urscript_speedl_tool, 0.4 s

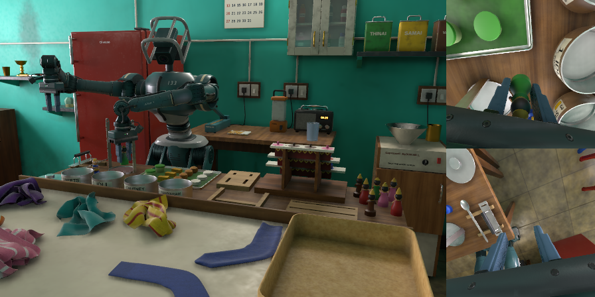R -771 214 1739, 0 100 0, -88 0 48, 44. L -403 390 1523, -1 100 1, -64 0 -77, 34. Base. Camera 475, 0 22 98, 100 -1 0

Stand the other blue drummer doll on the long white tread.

speedl(in_tool([0.029, -0.202, 0.101, -0.01, -0.01, 1.38]), a=5) # right
rq_move(154) # right
speedl(in_tool([0.030, -0.049, -0.197, 0.00, 0.02, 0.25]), a=5) # left
rq_move(254) # left
set_base([0.000, 0.000, 0.000])
